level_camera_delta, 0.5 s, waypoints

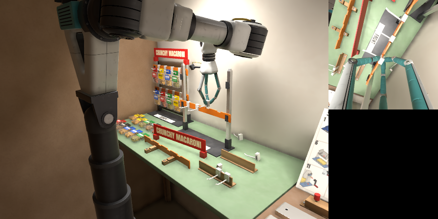R 197 354 1128, 0 100 5, 82 -3 58, 8, tips 0 -17 200, 6 3 199, -6 4 200. Base. Camera 572, -2 32 95, 100 6 0

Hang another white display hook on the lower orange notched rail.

R502517504494500499492t500509498i497493498m502494499 B500500500
